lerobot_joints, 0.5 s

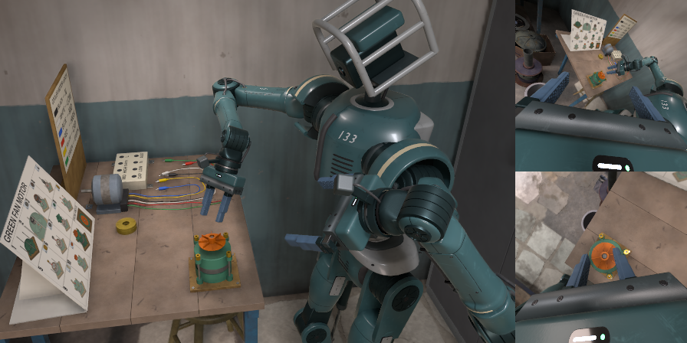R joints 82 53 -89 134 -121 69 51, 403 -113 204, 41 28 -87, 56 -83 0, 43. L joints 14 74 37 107 -47 90 -2, 346 343 505, 39 -81 -43, -72 -56 40, 110. Torso joints 496. Base. Camera 653 940 973, -29 -81 -51, -94 34 0
{"right_j1.pos": 81.6, "right_j2.pos": 53.0, "right_j3.pos": -89.4, "right_j4.pos": 134.0, "right_j5.pos": -120.9, "right_j6.pos": 69.2, "right_j7.pos": 51.1, "right_grip.pos": 39, "left_j1.pos": 13.7, "left_j2.pos": 74.5, "left_j3.pos": 37.1, "left_j4.pos": 107.0, "left_j5.pos": -47.3, "left_j6.pos": 90.3, "left_j7.pos": -2.0, "left_grip.pos": 100, "t1.pos": 496.3, "forward.pos": 0.0, "left.pos": 0.0, "turn_left.pos": 0.0}

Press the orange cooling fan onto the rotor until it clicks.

{"right_j1.pos": 86.6, "right_j2.pos": 58.1, "right_j3.pos": -85.4, "right_j4.pos": 140.5, "right_j5.pos": -112.9, "right_j6.pos": 73.2, "right_j7.pos": 50.7, "right_grip.pos": 73, "left_j1.pos": 13.8, "left_j2.pos": 74.5, "left_j3.pos": 37.1, "left_j4.pos": 106.9, "left_j5.pos": -47.3, "left_j6.pos": 90.3, "left_j7.pos": -2.0, "left_grip.pos": 100, "t1.pos": 496.0, "forward.pos": -0.1, "left.pos": -0.1, "turn_left.pos": 0.0}
